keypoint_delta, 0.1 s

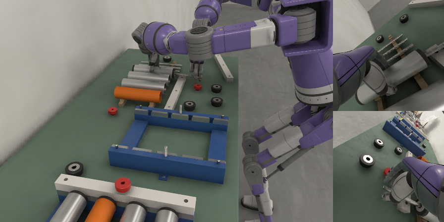R 150 508 1169, -1 100 0, -23 0 -97, 22, tips 15 28 124, 24 65 125, 6 65 125, -10 40 66. L -53 500 1212, 0 100 0, -23 0 -97, 42, tips 15 -17 125, 20 -74 125, 4 -74 126, -13 -74 122. Base. Camera 1345, 0 51 86, 100 -1 0

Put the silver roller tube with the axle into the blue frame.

R500500500499500496501500504t500502500i500497500m500498500r500500500 L500500500504501515497501486t502476495i500512498m500508498r501503499 B500500500
